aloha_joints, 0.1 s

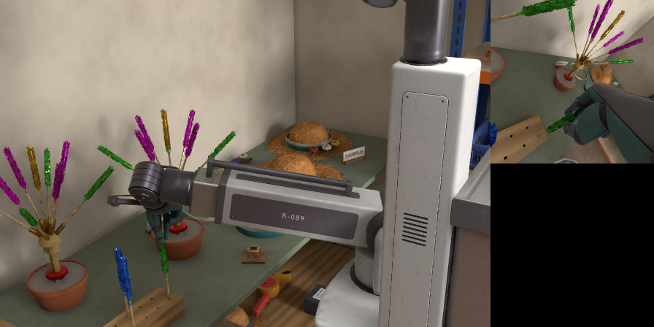R joints -28 100 36 -37 -97 82, 566 150 996, 0 0 -100, 50 -87 0, 6, tips 15 38 122, 24 61 123, 7 57 123, -9 30 73, -17 31 64. Torso joints 607. Base. Camera -310 1002 1696, 54 -75 -40, -82 -57 -5
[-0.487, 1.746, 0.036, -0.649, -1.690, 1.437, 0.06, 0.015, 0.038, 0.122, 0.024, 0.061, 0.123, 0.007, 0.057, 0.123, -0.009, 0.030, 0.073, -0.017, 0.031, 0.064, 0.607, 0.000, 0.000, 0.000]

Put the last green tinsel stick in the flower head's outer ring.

[-0.486, 1.756, 0.037, -0.650, -1.697, 1.429, 0.00, 0.016, 0.044, 0.120, 0.023, 0.059, 0.122, 0.006, 0.055, 0.122, -0.009, 0.029, 0.069, -0.016, 0.031, 0.061, 0.607, 0.000, 0.000, 0.000]
